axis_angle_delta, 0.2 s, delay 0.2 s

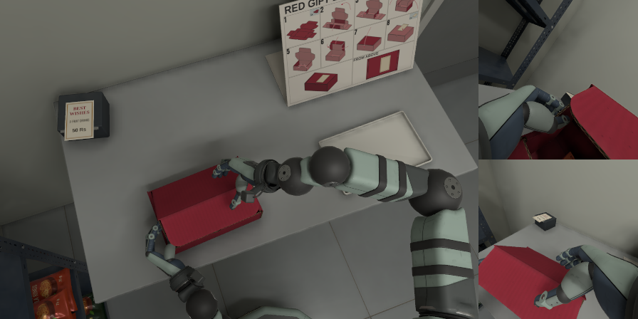R 531 -42 212, -12 58 -81, 99 0 -15, 70, tips 12 -2 105, 18 80 106, 3 80 105, -11 81 102. L 538 121 120, 91 -42 -2, -42 -91 0, 1, tips 12 -31 104, 18 -45 105, 3 -45 105, -11 -44 102. Base. Camera 303 47 1038, 31 -17 -93, -43 -90 2

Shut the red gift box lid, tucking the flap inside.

right position: -0.2 0.0 -0.9; gripper: 7.1; index: 0.0 0.0 0.0; middle: 0.0 0.0 0.0; ring: 0.0 0.0 0.0
left position: -0.1 0.0 0.0; rotation: -0.38 0.11 -0.92 0.5; gripper: 0.0; thumb: 0.0 -0.1 -0.1; middle: 0.0 0.1 0.0; ring: 0.0 0.0 0.0
base: 0.0 0.0 0.0
